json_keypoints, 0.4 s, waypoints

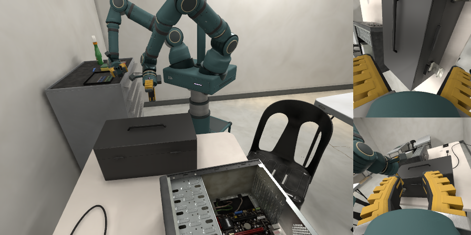R 472 -217 333, 41 91 0, 89 -40 -21, 34. L 495 43 257, 51 50 -69, -49 -49 -72, 87. Camera 1012 677 626, -63 -58 -52, -65 76 -6
{"right": {"points": [422.3, -326.3, 332.2, 447.4, -206.1, 338.4, 495.6, -227.7, 327.2]}, "left": {"points": [433.2, -17.3, 340.0, 468.4, 17.0, 218.2, 521.2, 69.2, 295.1]}}

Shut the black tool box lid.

{"done": true}
